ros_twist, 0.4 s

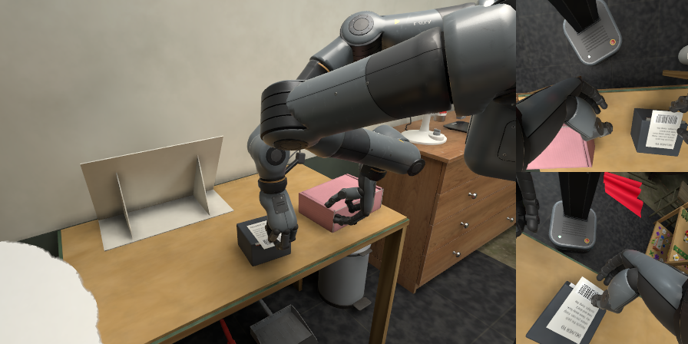R 473 68 125, 42 -28 -87, -73 46 -50, 30, tips 17 23 124, 26 70 125, 6 70 124, -13 40 66. L 378 -70 143, 82 14 -55, 54 10 83, 28, tips 17 -24 124, 26 -69 125, 6 -69 124, -13 -40 67. Base. Camera 135 641 592, 51 -75 -41, -83 -55 -3

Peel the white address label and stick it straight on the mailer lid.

right_twist: {linear: {x: 0.023, y: -0.016, z: -0.077}, angular: {x: 0.00, y: -0.01, z: 0.01}}
right_gripper: {position: 0.030}
right_thumb: {thumb_x: 0.000, thumb_y: 0.000, thumb_z: 0.000}
right_index: {index_x: 0.000, index_y: 0.000, index_z: 0.000}
right_middle: {middle_x: 0.000, middle_y: 0.000, middle_z: 0.000}
right_ring: {ring_x: 0.000, ring_y: 0.000, ring_z: 0.000}
left_twist: {linear: {x: 0.000, y: 0.000, z: 0.000}, angular: {x: 0.00, y: 0.00, z: 0.00}}
left_gripper: {position: 0.028}
left_thumb: {thumb_x: 0.000, thumb_y: 0.000, thumb_z: 0.000}
left_index: {index_x: 0.000, index_y: 0.000, index_z: 0.000}
left_middle: {middle_x: 0.000, middle_y: 0.000, middle_z: 0.000}
left_ring: {ring_x: 0.000, ring_y: 0.000, ring_z: 0.000}
cmd_vel: {linear: {x: 0.000, y: 0.000}, angular: {z: 0.000}}
